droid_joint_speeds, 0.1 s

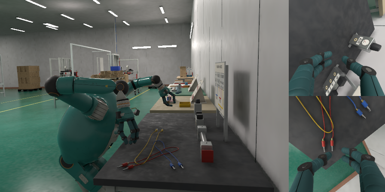R joints 93 141 -62 122 108 -77 45, 340 -523 125, 16 -17 -97, 81 -54 23, 24, tips 0 -21 146, 12 20 146, -12 20 146. L joints 2 107 49 123 82 -83 -104, 488 399 149, 53 19 -83, 70 45 55, 24, tips 0 21 145, 12 -20 147, -12 -20 147. Torso joints 340. Base. Camera 574 -1513 438, -16 98 -12, 99 16 -3

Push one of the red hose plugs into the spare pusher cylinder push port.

[-0.20, -0.40, -0.51, -0.57, 0.31, 0.04, -0.51, 0.81, 0.000, 0.000, 0.000, 0.000, 0.000, 0.000, 0.000, 0.000, 0.000, 0.00, 0.00, 0.00, 0.00, 0.00, 0.00, 0.00, 0.81, 0.000, 0.000, 0.000, 0.000, 0.000, 0.000, 0.000, 0.000, 0.000, 0.000, 0.000, 0.000, 0.00]
